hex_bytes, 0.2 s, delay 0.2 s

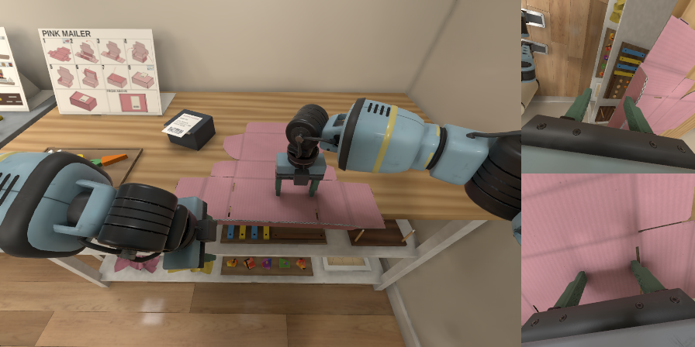R 93 453 356, 0 100 1, 100 0 -2, 80. L -105 418 200, 19 93 31, -5 -31 95, 58. Base. Head 0 47. Camera 467, 0 73 68, 100 0 0

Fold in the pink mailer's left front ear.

8008008008008008004668518D786B7F67EF7FD38D800800800800800
